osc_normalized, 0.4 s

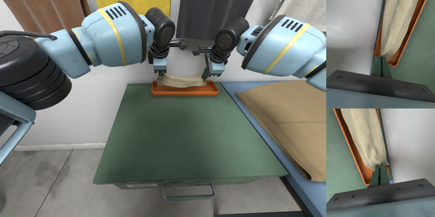R 731 -205 891, 46 2 -89, 89 2 46, 3. L 721 10 912, 47 0 -88, -88 -1 -47, 2. Base. Head 0 45. Camera 242 0 1153, 71 0 -71, 0 -100 0

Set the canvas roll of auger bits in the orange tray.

[0.012, 0.001, -0.013, 0.000, 0.000, 0.000, 1.00, 0.014, 0.001, -0.009, 0.000, 0.000, 0.000, 1.00, 0.000, 0.000, 0.000, 0.000, 0.000]
